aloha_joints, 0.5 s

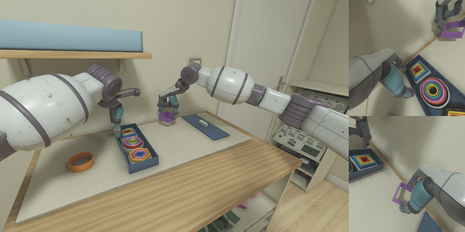R joints 124 35 -75 79 75 -68 18, 942 -124 965, -1 0 -100, 90 43 -1, 40, tips 21 16 153, 22 100 154, 9 54 82. L joints 123 41 -76 94 62 -77 46, 882 140 964, 1 1 -100, -99 12 -1, 45, tips 21 -13 153, 21 -103 155, 9 -55 92. Torso joints 291. Base. Camera 253 195 1288, 81 -42 -40, -45 -89 4
[2.146, 0.711, -1.318, 1.649, 1.078, -1.344, 0.808, 0.38, 0.021, -0.013, 0.153, 0.021, -0.103, 0.155, 0.009, -0.055, 0.092, 2.156, 0.614, -1.313, 1.371, 1.307, -1.185, 0.314, 0.34, 0.021, 0.016, 0.153, 0.022, 0.100, 0.154, 0.009, 0.054, 0.082, 0.291, 0.000, 0.000, 0.000]

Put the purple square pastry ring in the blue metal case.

[2.113, 0.936, -1.273, 1.781, 1.256, -1.245, 0.521, 0.38, 0.021, -0.013, 0.153, 0.021, -0.103, 0.155, 0.009, -0.055, 0.092, 2.197, 0.472, -1.381, 1.421, 1.145, -1.252, 0.694, 0.22, 0.022, 0.027, 0.152, 0.023, 0.089, 0.154, 0.009, 0.056, 0.078, 0.291, 0.000, 0.000, 0.000]
